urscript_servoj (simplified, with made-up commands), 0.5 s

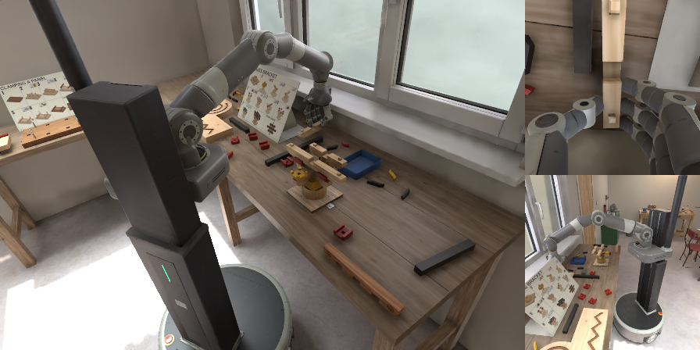R joints 16 65 1 54 -17 71 -99, 769 -187 72, 2 4 -100, 46 89 4, 18, tips 0 -23 175, 30 18 178, 0 19 178, -30 20 177. Torso joints 794. Base. Camera -518 -621 754, 69 43 -58, 45 -89 -11
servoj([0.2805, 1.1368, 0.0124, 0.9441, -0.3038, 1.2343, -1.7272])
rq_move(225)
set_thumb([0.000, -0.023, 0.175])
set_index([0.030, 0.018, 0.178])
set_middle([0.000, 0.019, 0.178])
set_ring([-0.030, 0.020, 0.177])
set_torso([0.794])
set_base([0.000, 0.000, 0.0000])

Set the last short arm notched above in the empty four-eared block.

servoj([0.3019, 0.8133, -0.0580, 1.3547, -0.2012, 1.1223, -1.5355])
rq_move(250)
set_thumb([0.000, -0.001, 0.166])
set_index([0.030, 0.006, 0.174])
set_middle([0.000, 0.006, 0.173])
set_ring([-0.030, 0.009, 0.174])
